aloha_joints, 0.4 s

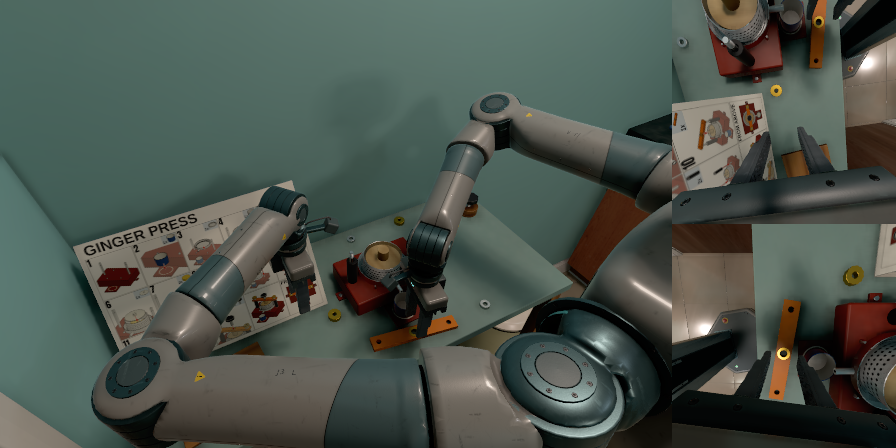R joints 88 1 -110 117 -101 73 45, 382 83 53, 0 0 -100, 95 -30 0, 48. L joints 81 55 -84 116 -95 91 -38, 538 296 145, 0 0 -100, -99 16 0, 50. Torso joints 867. Base. Camera 52 491 841, 62 -39 -68, -56 -83 -4
[1.415, 0.958, -1.458, 2.028, -1.666, 1.595, -0.666, 0.39, 1.540, 0.022, -1.915, 2.045, -1.764, 1.280, 0.792, 0.37, 0.867, 0.000, 0.000, 0.000]

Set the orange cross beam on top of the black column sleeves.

[1.414, 0.958, -1.458, 2.028, -1.665, 1.595, -0.666, 0.39, 1.524, 0.018, -1.926, 2.039, -1.787, 1.277, 0.819, 0.37, 0.868, 0.000, 0.000, 0.000]
